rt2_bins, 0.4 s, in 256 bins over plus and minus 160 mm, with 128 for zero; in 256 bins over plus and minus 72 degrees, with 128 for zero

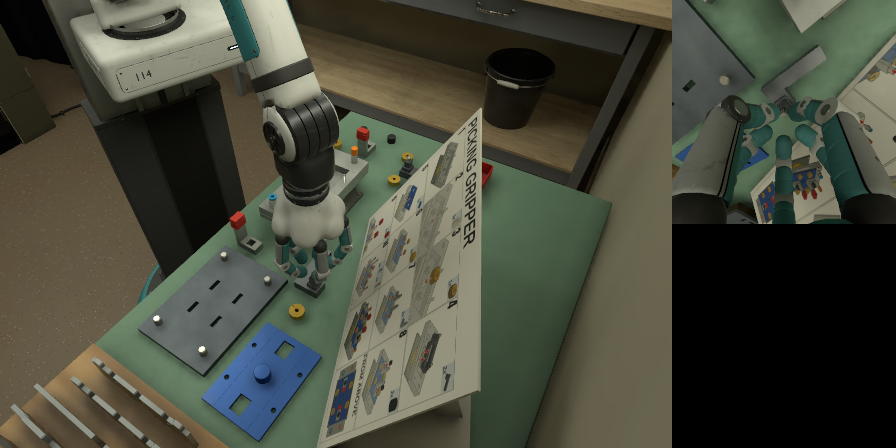R 548 30 74, 0 0 -100, 93 36 0, 25, tips 0 -20 146, 20 -6 147, 12 17 146, -12 16 147, -20 -6 146. Base. Camera 938 -186 636, -57 38 -73, 57 82 -2

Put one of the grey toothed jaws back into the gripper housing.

0 127 127 102 128 128 129 215 128 128 128 127 128 128 128 128 128 128 128 128 128 128 128 128 128 128
